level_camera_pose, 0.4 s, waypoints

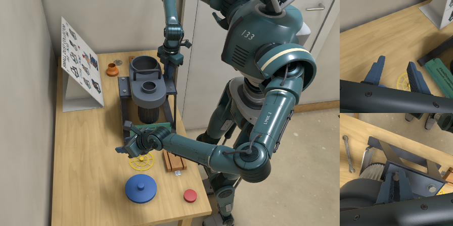R 48 862 1076, -3 100 0, 71 2 -71, 12. L -109 898 700, -61 69 39, 53 0 85, 45. Base. Camera 1084, 5 72 70, 100 -6 0
R512716519497600500571502429012 L473725425439569539553500585045 B500500500

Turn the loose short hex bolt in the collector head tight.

R512716519496600500493500400008
